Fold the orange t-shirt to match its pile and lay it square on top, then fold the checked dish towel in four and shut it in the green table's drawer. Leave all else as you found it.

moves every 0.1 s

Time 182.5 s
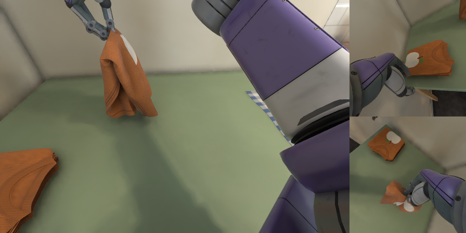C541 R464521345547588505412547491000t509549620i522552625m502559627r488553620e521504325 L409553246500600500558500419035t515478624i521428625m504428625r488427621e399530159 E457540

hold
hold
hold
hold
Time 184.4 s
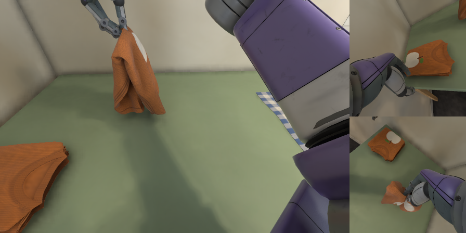C541 R475521348547588501412547499000t509549620i522552625m502559627r488553620e530504322 L411553255500600500551500414035t515478624i521428625m504428625r488427621e393530168 E462541

E626513
E640514
E638514
E621513
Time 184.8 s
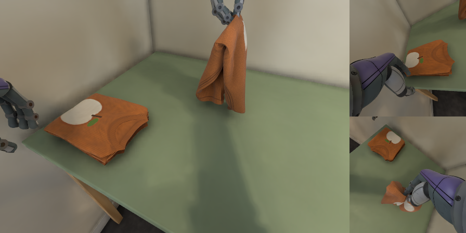C544 R541520344541588476424547544000t509549620i522552625m502559627r488553620e574502294 L437552297500600500499500400035t515478624i521428625m504428625r488427621e378528233 E493544

E590510
E553506
hold
hold
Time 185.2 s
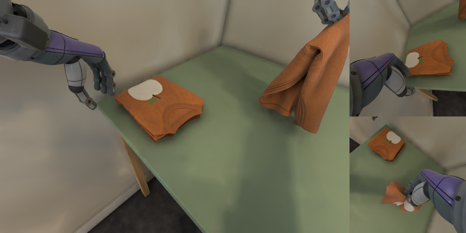C546 R574519327531588465441547565000t509549620i522552625m502559627r488553620e591502269 L461551314500600500469500405035t515478624i521428625m504428625r488427621e385528270 E511546

hold
hold
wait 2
R497499498
R493498496
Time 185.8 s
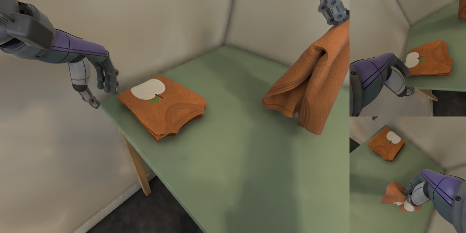C546 R574519326531588465441547566000t509549620i522552625m502559627r488553620e591502268 L462551314500600500468500405035t515478624i521428625m504428625r488427621e385528271 E511546

R489498494501500501500
R486497492
R484497491501500501500
R482497490501500502500
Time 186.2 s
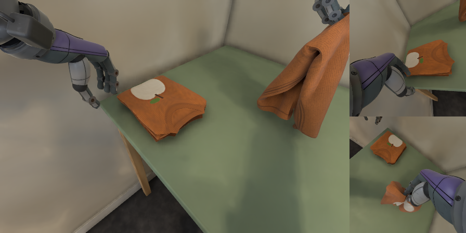C546 R569518323530589466441546567000t509549620i522552625m502559627r488553620e593502267 L462551314500600500468500405035t515478624i521428625m504428625r488427621e385528271 E511546

R480498489501500502500e505498494
R480498489501499502500e504498495
R481497490502500501500
R481497490502500502500
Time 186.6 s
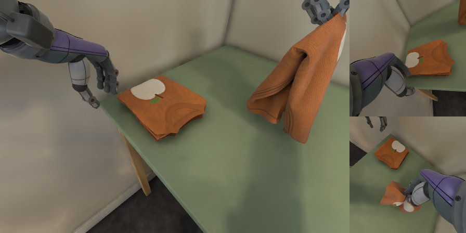C546 R561517319529590468440543567000t509549620i522552625m502559627r488553620e594501266 L462551314500600500468500405035t515478624i521428625m504428625r488427621e385528271 E511546

R481498490
R480499490501500502500
R480499491502500502500
R480498491
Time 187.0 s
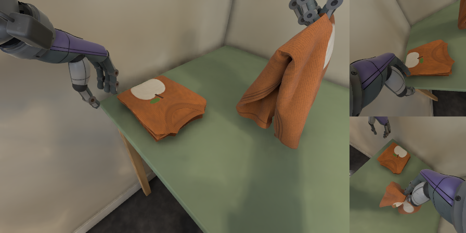C546 R553516314526592471438540568000t509549620i522552625m502559627r488553620e595502266 L462551314500600500468500405035t515478624i521428625m504428625r488427621e385528271 E511546

R481499491501500501500
R480499491502500502500
R480500490502500502500
R479500488502500502500
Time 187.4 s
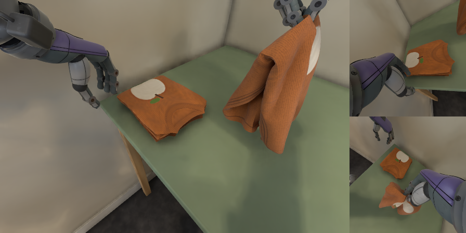C546 R544516311525593473438537569000t509549620i522552625m502559627r488553620e594502266 L462551314500600500468500405035t515478624i521428625m504428625r488427621e385528271 E511546

R478500488502500502500
R477500488502500503500
R477500488502500502500
R477500488502500502500e497495500
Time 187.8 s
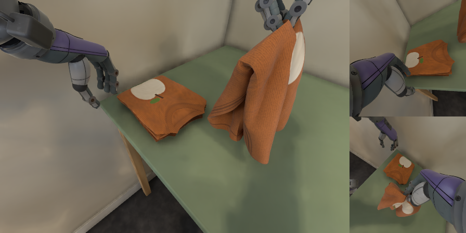C546 R535516306522595476437533570000t509549620i522552625m502559627r488553620e593501267 L462551314500600500468500405035t515478624i521428625m504428625r488427621e385528271 E511546

R478500489502500502500
R479501490502500502500
R480501493501500502500
R480501495501500502500
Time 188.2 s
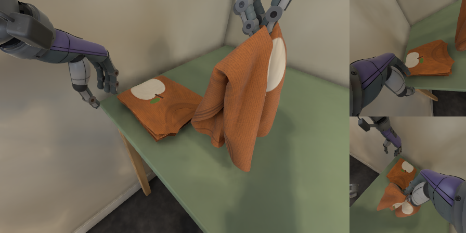C546 R526516302520596478436529571000t509549620i522552625m502559627r488553620e591500268 L462551314500600500468500405035t515478624i521428625m504428625r488427621e385528271 E511546

R483501498
R485502501
R485503504
R484504508
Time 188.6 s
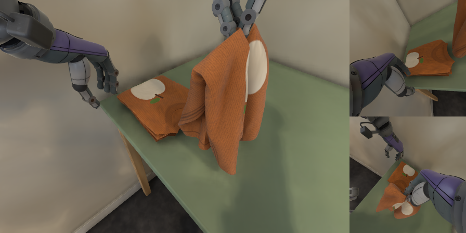C546 R519517302519596479436528571000t509549620i522552625m502559627r488553620e587499270 L462551314500600500468500405035t515478624i521428625m504428625r488427621e385528271 E511546

R483505511501499500500
R482507513
R482508515500499500500
R484508516
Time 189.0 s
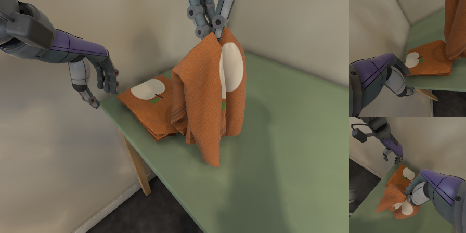C546 R513519306519596479435528571000t509549620i522552625m502559627r488553620e581499274 L462551314500600500468500405035t515478624i521428625m504428625r488427621e385528271 E511546

R486509515e487500507
R487509514
R487510515
R487511515
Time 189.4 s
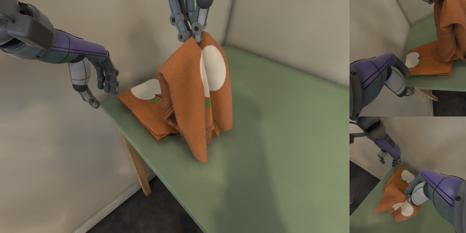C546 R506524313519596479435528570000t509549620i522552625m502559627r488553620e575500277 L462551314500600500468500405035t515478624i521428625m504428625r488427621e385528271 E511546

R487512515
R488511514
R488511513
R488512513
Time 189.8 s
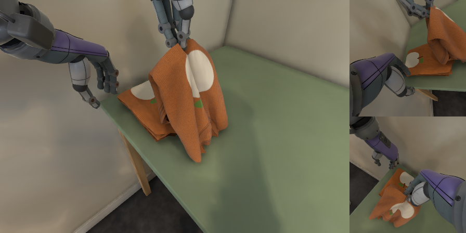C546 R501528319519596479435528570000t509549620i522552625m502559627r488553620e570502280 L462551314500600500468500405035t515478624i521428625m504428625r488427621e385528271 E511546

R488513513
R488513514501500501500
R488513513
R488513513
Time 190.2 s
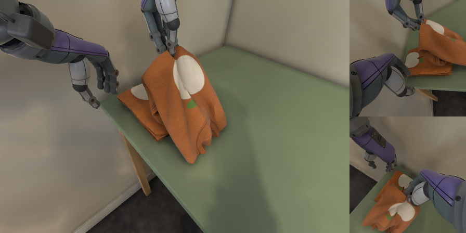C546 R496534324518596479435528570000t509549620i522552625m502559627r488553620e565505283 L462551314500600500468500405035t515478624i521428625m504428625r488427621e385528271 E511546

R488514513
R489514513
R490513512501500501500
R491512510
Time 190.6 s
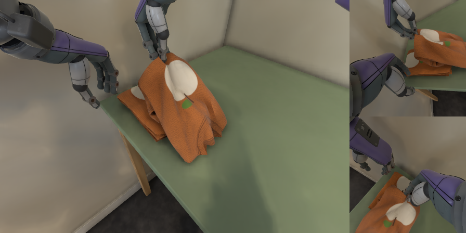C546 R492539329518596480435527570000t509549620i522552625m502559627r488553620e560508285 L462551314500600500468500405035t515478624i521428625m504428625r488427621e385528271 E511546

R493509507
R495507505501500500500
R498504503
hold
